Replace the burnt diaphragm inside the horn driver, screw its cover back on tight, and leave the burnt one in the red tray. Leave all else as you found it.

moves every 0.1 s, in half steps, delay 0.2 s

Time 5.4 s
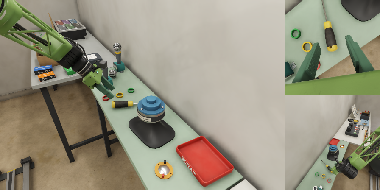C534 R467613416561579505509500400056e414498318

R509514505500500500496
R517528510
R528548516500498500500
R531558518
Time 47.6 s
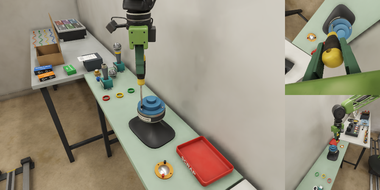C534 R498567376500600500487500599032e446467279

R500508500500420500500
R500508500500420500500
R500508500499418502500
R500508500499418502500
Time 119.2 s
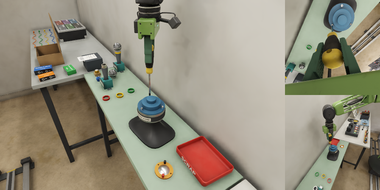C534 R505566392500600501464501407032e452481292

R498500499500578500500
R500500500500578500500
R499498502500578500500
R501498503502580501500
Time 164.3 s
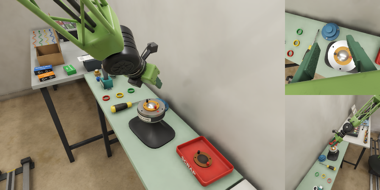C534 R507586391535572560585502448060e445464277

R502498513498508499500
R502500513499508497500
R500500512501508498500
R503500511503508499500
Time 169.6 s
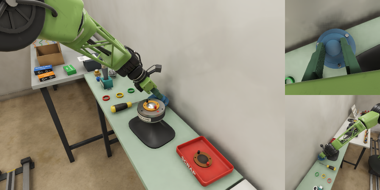C534 R519615419557579522536500407034e446504314

R483406469500494500500
R480410458500494500500
R474420450500494500500
R469428438500492500500
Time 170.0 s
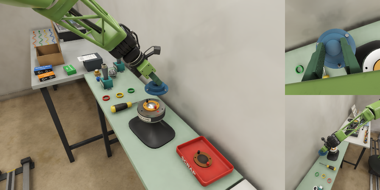C534 R515594412556579525540500408034e442488303

R463444428500492500500
R460460421499492502500
R458482418499492502500
R457500415497492501500
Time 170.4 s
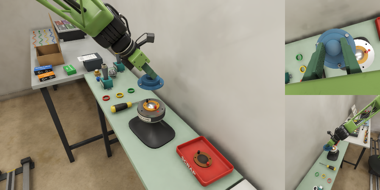C534 R508582397555579529546501411034e436470288

R458522420498492499500
R466538431500492500500
R475538451499494502500
R485526470499496502500
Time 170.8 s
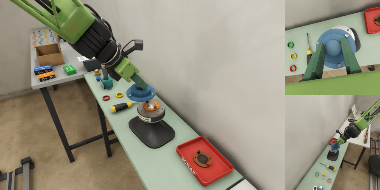C534 R499586380553578532551500414034e432461278

R492516486
hold
hold
hold
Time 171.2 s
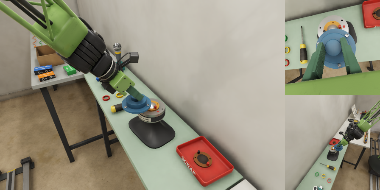C534 R497589375552579533553500415034e432460277

R515500511
R532500521
R547502530
R553502533
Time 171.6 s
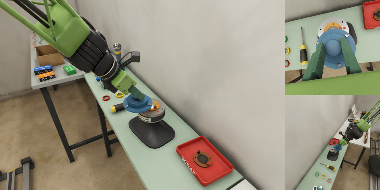C534 R500590378552579533553500415034e434461278

R544512528
R528526519
R513528510
R505530503
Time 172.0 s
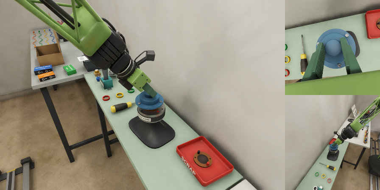C534 R509593384552579533553500415034e440467283

R500524500
R498514499
R498506499
R500504500500500500510
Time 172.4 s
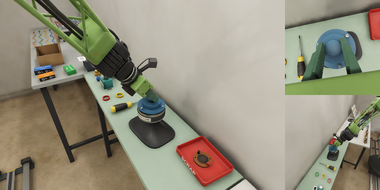C534 R510598384552579533553500415034e441470286

R500502500500498500507
hold
hold
hold
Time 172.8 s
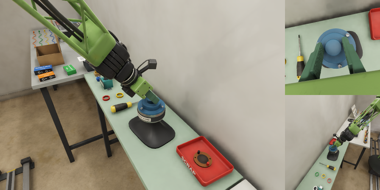C534 R510598384552579533554500416041e442470286

hold
R500480500499502497515
R498462503500506493500
R485462510499512481500
R476474518499516469500
R466480527500518465500
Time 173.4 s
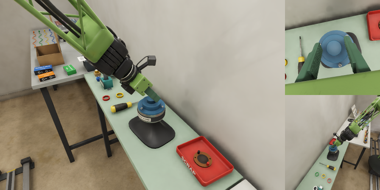C534 R509593384556577531551498414056e438469286

R453496537506516462500
R434522550512512456500
R425546558515504455500
R422558559517498459500
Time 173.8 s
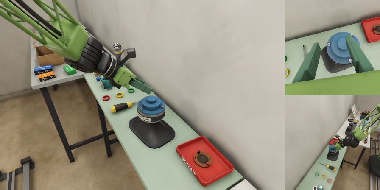C534 R500591391578558525538488408056e425476298

R426568556519494463500
R428576555522490466500
R436578551524486470500
R443576543524484475500
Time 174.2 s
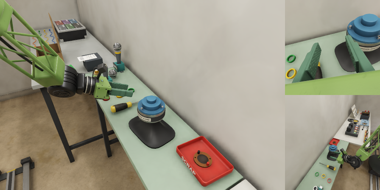C534 R484603404590529532536490407056e414496317

R456564532520484482500
R472546521515488490500
R488524509507494495500
R495508504504498498500
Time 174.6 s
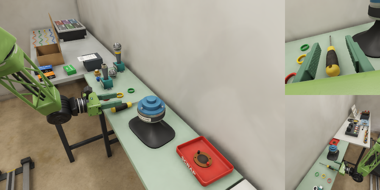C534 R473618412589508545545498411056e410513328

hold
hold
R510510506498498499494
R518520513
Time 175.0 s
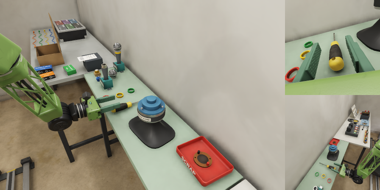C534 R472620413588505547547500412056e409515329

R520534514500498500500
R513538510
R510536506
R507526504
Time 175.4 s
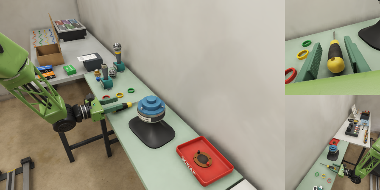C534 R475625416588505548548500412050e412521332

R503514502
R502510501
hold
hold
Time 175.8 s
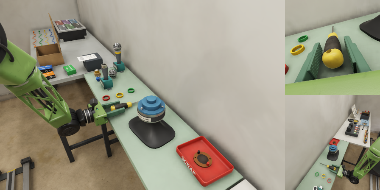C534 R476630416588505548548500412050e413525333

R500500500500500500460
R500500500500500500460
R500500500500500500460
R500500500500500500461
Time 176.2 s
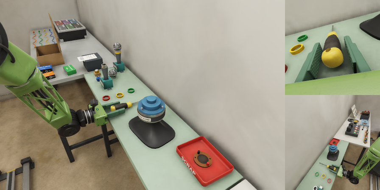C534 R476631416588505548548500412045e413525333

hold
hold
hold
hold
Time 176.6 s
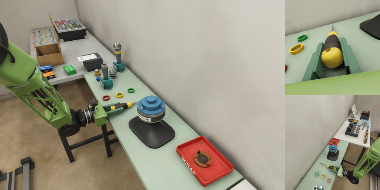C534 R476631416588505548548500412032e413525333

R500482500
R500460500499500502500
R499428497496502511500
R499404495492504521500
R498390487490506529500
R500396484490508533500
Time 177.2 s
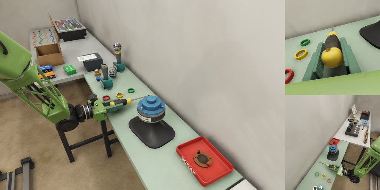C534 R476620416588511547547500412032e412510326

R503396474489508535500
R504396465488508537500
R505400459488508537500
R506410457488508537500
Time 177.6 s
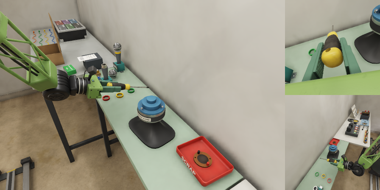C534 R477596411584537540541504409032e412484308

R509420452489508535500
R512428451490508533500
R512434451491506532500
R515442451489506531500
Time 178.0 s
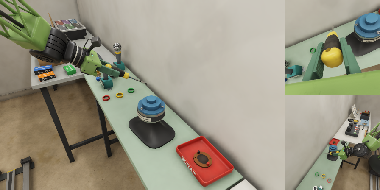C534 R478577401573561531534507406032e415466290

R518448450488508532500
R521454452488508532500
R522456450489508535500
R527460449488508537500
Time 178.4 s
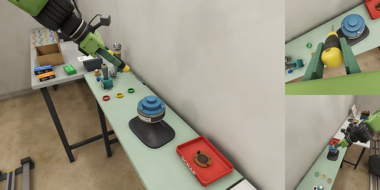C534 R481564391557579522528507404032e420457278

R533468452486510540500
R539478458484510544500
R543486462484510547500
R545502475485510545500
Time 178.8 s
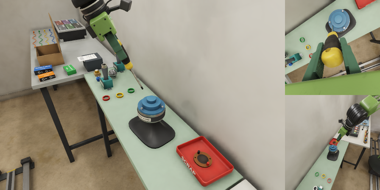C534 R488556380532594511519505402032e430456272

R541518489487508539500
R529530498489504526500
R513528498496502511500
R502516497
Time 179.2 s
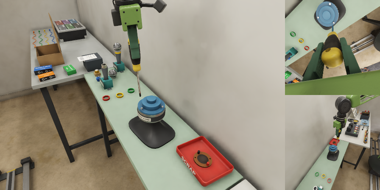C534 R497557376502600501513500401032e444464277

R501508498
hold
hold
R500508500500508500500
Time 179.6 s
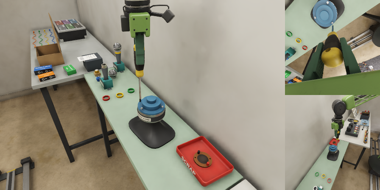C534 R497560375500600500512500401032e445465277

R503518499500514500500
R504522500500514500500
R506518501500514500500
R503514502
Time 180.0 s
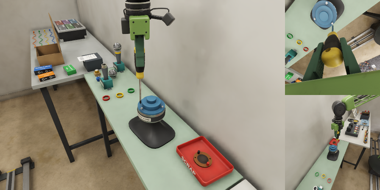C534 R498563375500600500506500400032e446466278

R500512500
R498506499
hold
R500500500500502500500
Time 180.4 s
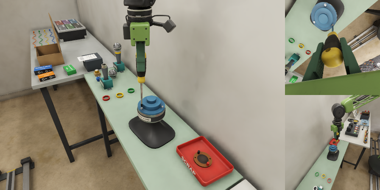C534 R498566376500600500501500400032e446466279

hold
hold
R500508500
R500516500500504500500
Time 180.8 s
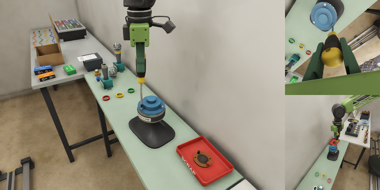C534 R498566376500600500500500400032e446466279

R500514500500532500500
R500508500500564500500
R500508500499578502500
R500508500499580502500
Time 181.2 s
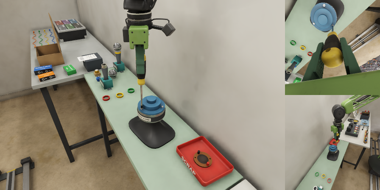C534 R498567375500600501483501401032e446466279

R500508500500580500500
R500508500500580500500
R500508500499580502500
R500508500499582502500
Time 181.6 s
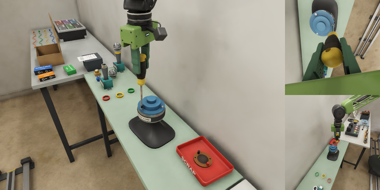C534 R498567375500600500430500429032e446466279

R497508501500582500500
R497508501500580500500
R499508502499580502500
R501508503499580502500
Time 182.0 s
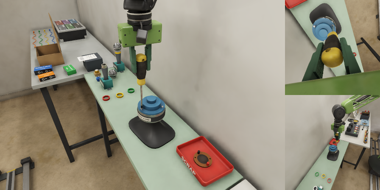C534 R498567375501600500402501482032e446466279

R500508500500580500500
R500508500500580500500
R500508500500580500500
R499508502500582500500
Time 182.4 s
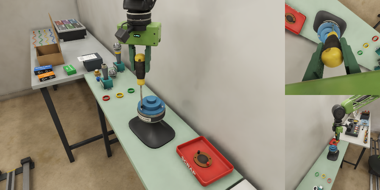C534 R498567375500600500409500541032e446466279

R499508502500582500500
R501508503500580500500
R501508503500580500500
R499508502500580500500
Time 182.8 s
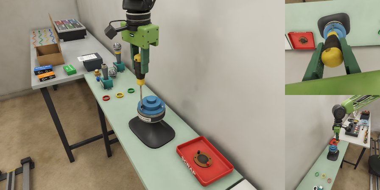C534 R498567375500600500449500586032e446467279

R502508501500580500500
R502508501500580500500
R502508501500580500500
R501508503498580499500
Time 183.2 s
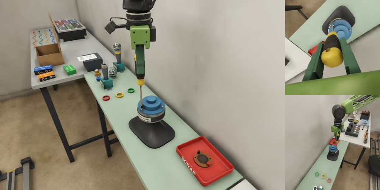C534 R498567375499600500507500600032e447467279

R501508503498582499500
R500508500501582498500
R501508498501580498500
R502508501500580500500
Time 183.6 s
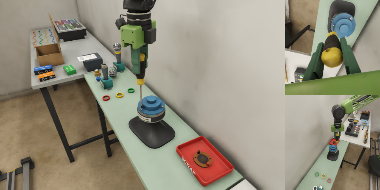C534 R498567376500600500563501577032e446467279

R503508502497580501500
R502508501498580499500
R502508501498578499500
R500506500500554500500
